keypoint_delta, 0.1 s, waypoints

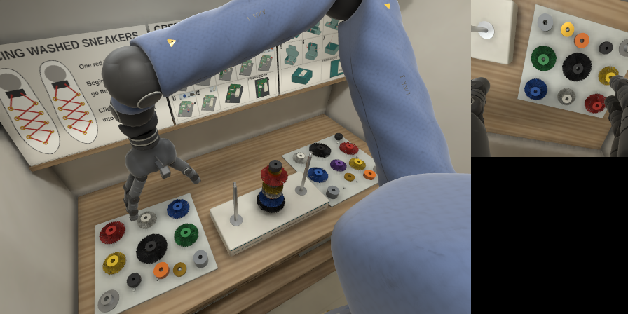R -199 489 387, 0 100 0, -82 0 -57, 152, tips 0 -92 177, 15 90 178, -15 90 178. Base. Camera 1542, -2 68 73, 100 2 0

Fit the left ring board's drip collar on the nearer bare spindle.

R500538501500500500500500500t500500500i500500500m500500500 B500500500
